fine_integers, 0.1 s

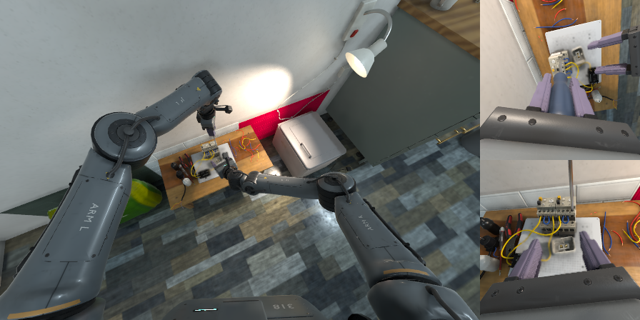R 553 95 402, 70 43 -57, 52 -85 0, 64. L 650 115 535, 2 1 -100, -100 5 -2, 30. Base. Head -2 67. Camera 219 -2 1177, 39 -1 -92, -4 -100 0
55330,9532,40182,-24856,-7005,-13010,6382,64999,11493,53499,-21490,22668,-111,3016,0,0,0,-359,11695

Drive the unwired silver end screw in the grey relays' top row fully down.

55149,9467,40143,-24871,-7006,-12993,6382,64777,11672,52196,-20412,23245,-49,5,4,0,-1,-359,11696
